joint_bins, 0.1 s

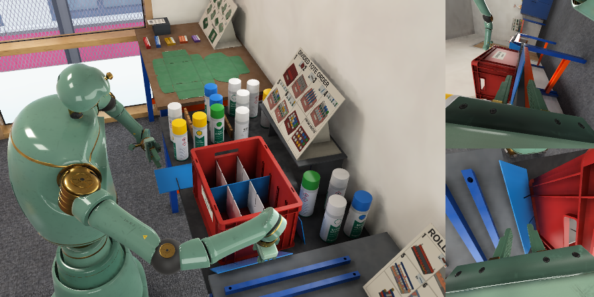R joints 81 50 -64 65 125 -112 46, 582 -385 176, -1 25 -97, -4 97 25, 32. L joints 29 59 -76 60 -27 100 89, 340 322 5, 22 -97 -1, 0 1 -100, 33. Torso joints 270. Base. Camera 269 -1116 1264, 19 74 -64, 97 -25 1

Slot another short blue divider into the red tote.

128 128 128 128 128 128 128 74 128 128 128 128 128 127 128 77 128 128 128 128
